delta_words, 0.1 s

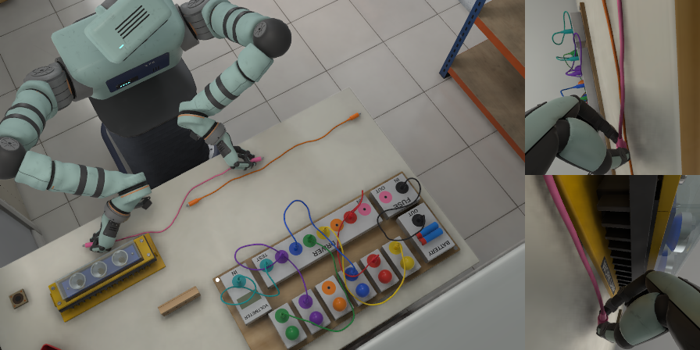R -449 1322 371, -73 69 -2, -2 -5 -100, 0, tips 11 30 104, 18 48 106, 5 37 54. L -45 1321 602, 76 64 13, -22 7 97, 2, tips 12 -29 104, 13 -49 105, 5 -37 55. Base. Camera 2180, -1 92 39, 100 1 0

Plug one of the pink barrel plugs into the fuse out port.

R right 5 up 30 away 4 tipaway 1 ccw 1 tipright 5t503505499i497492497m500501498 L left 7 up 31 near 2 tipnear 2 ccw 2 tipleft 5 close 2t501495499i501505498m500500499 B500500500
